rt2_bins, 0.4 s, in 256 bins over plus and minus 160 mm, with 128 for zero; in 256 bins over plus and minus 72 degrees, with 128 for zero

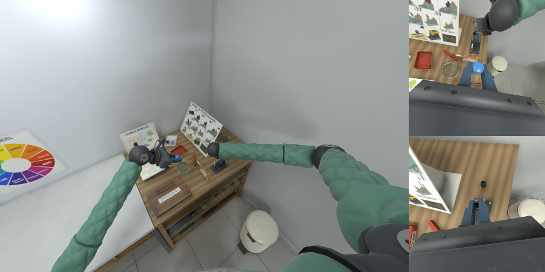R 779 -272 144, 47 -43 -77, -67 -74 0, 10. L 663 19 301, 28 -73 -62, -93 -36 0, 21. Base. Camera 145 -18 930, 72 -14 -68, -20 -98 0

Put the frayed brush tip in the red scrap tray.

0 136 143 153 129 132 132 238 128 128 128 128 128 128 227 128 128 128
